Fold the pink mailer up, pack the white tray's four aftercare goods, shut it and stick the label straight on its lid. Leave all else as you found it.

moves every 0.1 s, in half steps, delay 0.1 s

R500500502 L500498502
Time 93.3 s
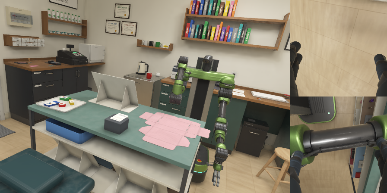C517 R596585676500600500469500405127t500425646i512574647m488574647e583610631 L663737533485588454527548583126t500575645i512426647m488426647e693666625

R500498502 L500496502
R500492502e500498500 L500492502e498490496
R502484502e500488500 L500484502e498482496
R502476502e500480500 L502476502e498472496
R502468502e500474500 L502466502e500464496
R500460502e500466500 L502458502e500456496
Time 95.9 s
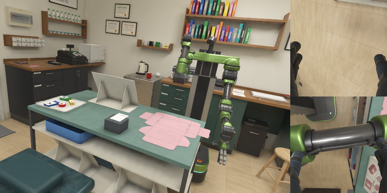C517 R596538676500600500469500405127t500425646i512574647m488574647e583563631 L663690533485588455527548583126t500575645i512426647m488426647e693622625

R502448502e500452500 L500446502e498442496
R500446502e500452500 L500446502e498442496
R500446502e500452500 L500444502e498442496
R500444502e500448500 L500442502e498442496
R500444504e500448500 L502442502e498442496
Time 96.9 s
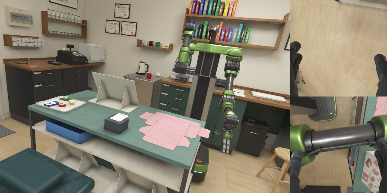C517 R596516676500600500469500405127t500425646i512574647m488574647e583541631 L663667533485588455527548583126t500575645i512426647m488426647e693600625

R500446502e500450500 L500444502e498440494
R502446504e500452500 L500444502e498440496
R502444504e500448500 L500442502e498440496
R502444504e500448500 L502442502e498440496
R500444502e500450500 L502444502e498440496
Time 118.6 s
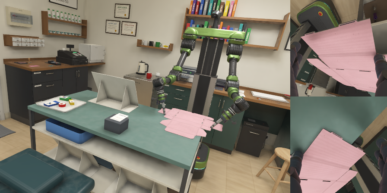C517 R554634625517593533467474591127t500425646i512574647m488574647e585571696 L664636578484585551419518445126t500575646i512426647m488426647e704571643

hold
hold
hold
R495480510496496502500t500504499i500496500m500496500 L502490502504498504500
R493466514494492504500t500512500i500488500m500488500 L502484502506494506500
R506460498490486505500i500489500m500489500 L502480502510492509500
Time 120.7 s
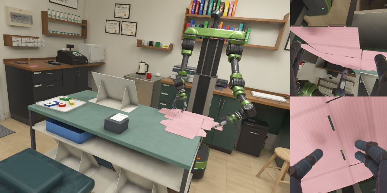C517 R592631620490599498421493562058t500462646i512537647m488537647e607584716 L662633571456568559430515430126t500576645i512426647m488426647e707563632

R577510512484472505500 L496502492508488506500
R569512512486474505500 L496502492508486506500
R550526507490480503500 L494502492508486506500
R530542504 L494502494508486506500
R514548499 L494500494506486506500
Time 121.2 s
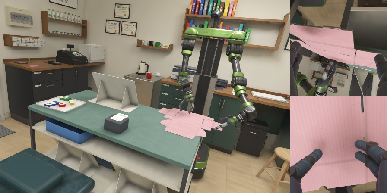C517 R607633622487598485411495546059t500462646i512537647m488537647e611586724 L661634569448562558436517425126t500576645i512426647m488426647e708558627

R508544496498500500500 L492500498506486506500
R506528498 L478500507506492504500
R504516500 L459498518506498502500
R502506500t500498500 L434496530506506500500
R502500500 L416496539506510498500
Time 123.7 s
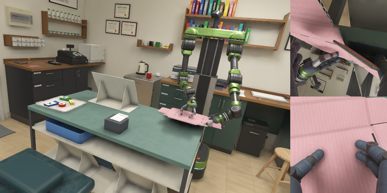C517 R606637608455569444416489554056t500465644i512537647m488538647e614588735 L638635578447555565435523427126t500575645i512426647m488426647e696553625

Rt500492502
Rt500491502 L498498502498498506500
Rt500490502 L499496510499496512500
Rm500500499 L499494522499492516500
Rt500489502 L500492530499490520500
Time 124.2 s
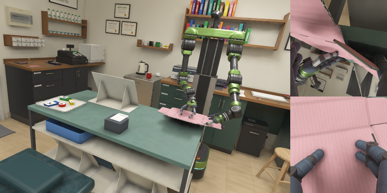C517 R606637609455569444416489553056t500465645i512537647m488538647e614588735 L638634578446554564436522427126t500576645i512426647m488426647e697555627

L502486540497488520500
Rt500488501 L503476546497488520500t500496502
Rt500487501 L511468557497488518500t500494503
Rm500500501 L518462567497492516500t500491504
Rt500486501 L524468577499496512500t500490505
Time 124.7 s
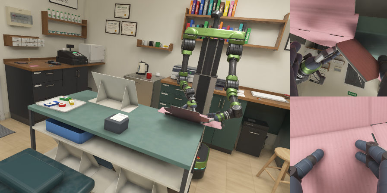C517 R606637609456569443416490554056t500464645i512537647m488537646e614588735 L638630584434548557440512421126t500581643i512426647m488426647e703572645

R496526504508500502500t500486501 L529478584t500489505
Rt500486501 L524490571t500489505
Rt500485501 L515498547502502502500t500489504
Rm500502501 L500502508502502500500
Rt500484501 L485504473
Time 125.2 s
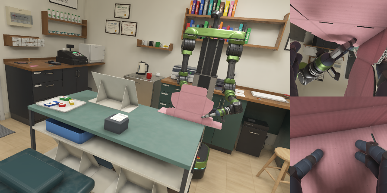C517 R605637609456569443416490553057t500463645i512537647m488537646e614588735 L643626597429545555443509419126t500576645i512426647m488426647e708582664

R496528502516498499500 L477510451500502498500t500492503
R494526500527496489500t500484501m500503501 L475518441500502496500
R494526498537496482500 L485528443500500494500t500495502
R494526498541494476500t500484501 L497532450500500492500t500498501
R494526498543494476500 L508534456500500492500t500500501
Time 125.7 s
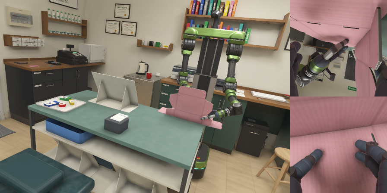C517 R605637608461576448415490551059t500462645i512537647m488537647e613587732 L640627589430546555442509419126t500569648i512426647m488426647e705577653

R496528500545494474500m500502501 L514532459498500492500t500502499
R500528502539494480500m500502500 L514526469498500492500t500503499
L509516480t500503498
R504528508m500502500 Lt500504498
Rt500484500
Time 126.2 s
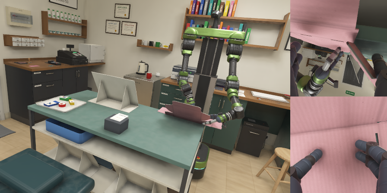C517 R604637607476591466411494546059t500462646i512537647m488538647e611585720 L642633581433549555443512419126t500572647i512426647m488426647e704571643

hold
L502500500
L510502495
L542506470500502496500
Rm500503501 L575510450498506492500
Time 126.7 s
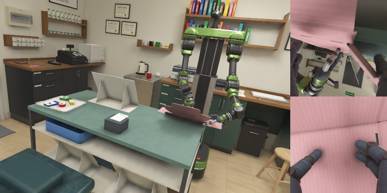C517 R604637607477592467411494546060t500461645i512537647m488537646e611585719 L642634581433550555443512419126t500575646i512426647m488426647e704571643

L595508447499510490500
L596506463499512490500
L571502484499512490500
L538500500500512492500
Rt500485501 L497498512500512494500
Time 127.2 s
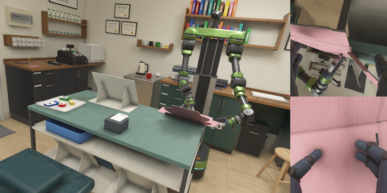C517 R604637607477592467411494546060t500461645i512537647m488538647e611585719 L658635573439553558439515422126t500575646i512426647m488426647e709560629

L471496520500512496500
Rt500486501 L464484530500510498500
L472470541500508500500
L485454551502506502500
L491442562
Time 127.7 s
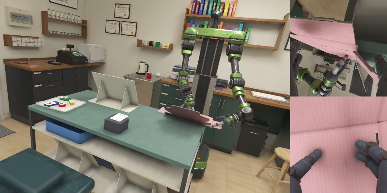C517 R604637607477592467411494546060t500461646i512537647m488538647e611585719 L655633577445555563434517427126t500575646i512426647m488426647e707563633

L478440573504504504500
L455450582
L427474580504504504500
L408502569
L398534540504502500500
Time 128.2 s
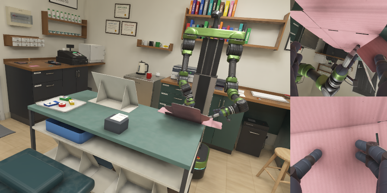C517 R604637607477592467411494546060t500461646i512537647m488538647e611585719 L649623591446554564432517429126t500576645i512426647m488426647e706577652

L405552517502498498500
L434544500
L474522499
L526480501498502502500
Rt500487501 L570454500496504502500
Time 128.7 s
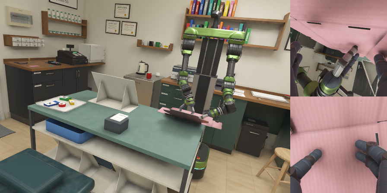C517 R604637607477592467411494546060t500461646i512537647m488538647e611585719 L633630596446553565432518429126t500575646i512426647m488426647e700576652

L603450482494504502500t500501500
L610462464492504500500
Rt500487500 L580480466
L543490478
L514498493
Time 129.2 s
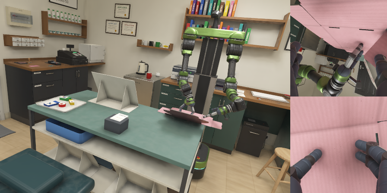C517 R604637607477592467411494546060t500461646i512537647m488538647e611585719 L650622592447556564431515430126t500576646i512426647m488426647e706577653

hold
hold
hold
hold
L500502498
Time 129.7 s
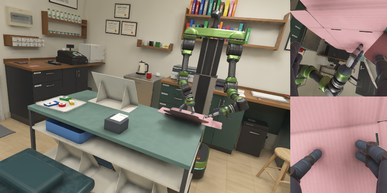C517 R604637607477592467411494546060t500461645i512537647m488538647e611585719 L651622591448556564430515430126t500576646i512426647m488426647e707577652

Rt500488501 L500502496
hold
L500502498
hold
hold
hold
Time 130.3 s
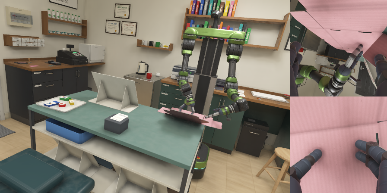C517 R604637607477592467411494546060t500461645i512537647m488538647e611585719 L651623591448556564430515430126t500576646i512426647m488426647e707577652

L514498493486510497500
L529496486474518495500
L541494480464526492500
L543494478460528492500
L543494478460530492500
L541494480460530494500
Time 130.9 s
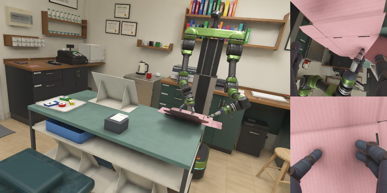C517 R604637607477592467411494546060t500461645i512537647m488538647e611585719 L657622588457568559423506437126t500576646i512426647m488426647e707576651

L541496482460530494500
L539496484460530494500
L539496484460530494500
L537496486460530494500
Rm500502500 L537498488460530494500
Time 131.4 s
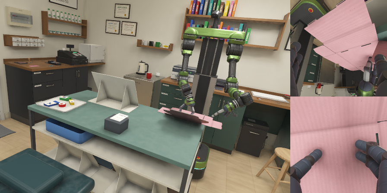C517 R604637607477592467411494546060t500461645i512537647m488538647e611585719 L666622584472585545411494455126t500576646i512426647m488426647e708577653

L534498492460532494500
L534498498460532494500
L532500506462532494500
L527502518462532496500
L522504529462532498500
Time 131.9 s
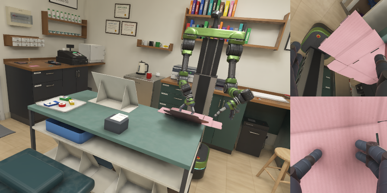C517 R604637607477592467411494546060t500461645i512537647m488538646e611585719 L673621582483596524403488478126t500576646i512426647m488426647e710580658

L515506549464534502500
L510508565466536502500
L506510580468536504500
L501512590468538506500
Rt500488502m500502501 L497514598469538508500
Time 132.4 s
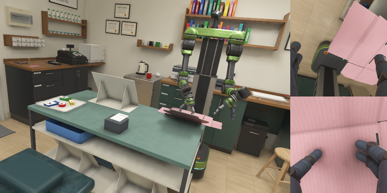C517 R604637607477592467411494546060t500461645i512537647m488538646e611585719 L676623592486599502401486506126t500576646i512426647m488426647e711585674

L494516604469540508500
Rm500501501 L490518604471540508500
Rt500488501 L486520603473540509500
L479524595475542511500
L471530587477542511500
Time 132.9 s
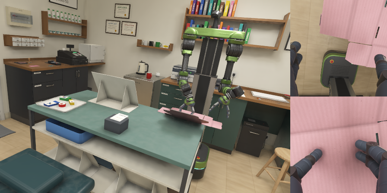C517 R604637607477592467411495546060t500461646i512537647m488538647e611585719 L675626612478597485408485536126t500576646i512426647m488426647e714588698

Rt500488500 L464538576479544511500
L456544564481544511500
L451556547481540511500
Rt500489500 L450566531479534511500
L453578509475520509500
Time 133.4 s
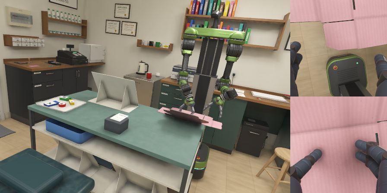C517 R604637607477592467411494546060t500461646i512537647m488538647e611585719 L667633627466592479424487564126t500576646i512426647m488426647e717587712

L459584490474506507500
Rm500501500 L467578480476494505500
L475562479478490501500
L483522481484490499500
L489480483492492498500
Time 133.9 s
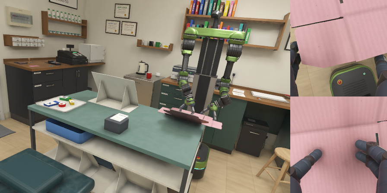C517 R604637607477592467411494546060t500461645i512537647m488538647e611585719 L658649626461586466429495570126t500576646i512426647m488426647e720586713

L493440486500492494500
L495414486505488490500
L491400477503480490500t500499500
Rt500490501 L486398467498470492500
L479410453492460496500
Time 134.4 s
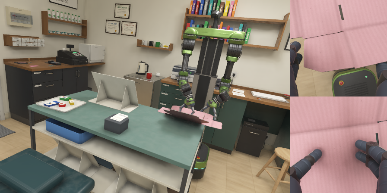C517 R604637607477592467411494546060t500461645i512537647m488538646e611585719 L657639623468587462424500565126t500575646i512426647m488426647e721586713

L475430447488456497500
L480454457490466499500
L489476477494482500500
L506494508502500498500
L518510535510514497500t500501500
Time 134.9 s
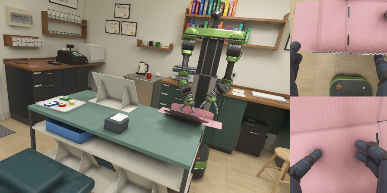C517 R604637607477592467411494546060t500461645i512537647m488538646e611585719 L653626615481585451411507546126t500575646i512426647m488426647e721587709

L523524549514522493500
L523530549517524491500
L516526533512518493500
Rm500500501 L509516519
hold
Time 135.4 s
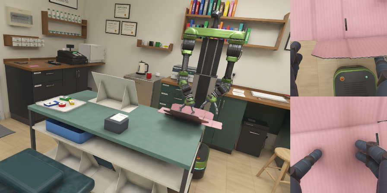C517 R604637607477592467411494546060t500461645i512537647m488538646e611585719 L657629623480589460418507557126t500576646i512426647m488426647e722586712

Lt500499500
hold
hold
Rt500491501 L530514500512490497500
L558526501522480493500
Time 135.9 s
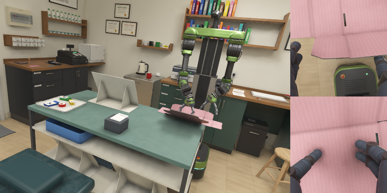C517 R604637607477592467411494546060t500461645i512537647m488538647e611585719 L657630624480590462419506558126t500575646i512426647m488426647e722586712

L580532500529470492500
L584530497529464492500
L583524493526460493500
L581518488524458495500
L577514484520458497500
